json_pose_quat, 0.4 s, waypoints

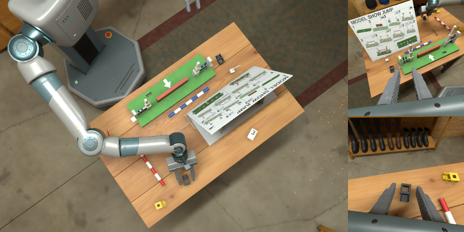R 864 -347 860, 48 -43 -77, -67 -74 0, 54. L 507 261 1152, 49 -41 -77, -64 -77 0, 31. Base. Camera 760 -302 2292, -7 12 -99, 85 53 1
{"right": {"position": [0.864, -0.347, 0.860], "rotation": [0.124, 0.878, -0.336, 0.318], "gripper": 0.054}, "left": {"position": [0.507, 0.261, 1.152], "rotation": [0.118, 0.884, -0.319, 0.320], "gripper": 0.031}, "base": [0.000, 0.000, 0.000]}

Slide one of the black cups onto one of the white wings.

{"right": {"position": [0.872, -0.353, 0.840], "rotation": [0.123, 0.878, -0.335, 0.320]}, "left": {"position": [0.508, 0.261, 1.152]}, "base": [0.000, 0.001, 0.000]}
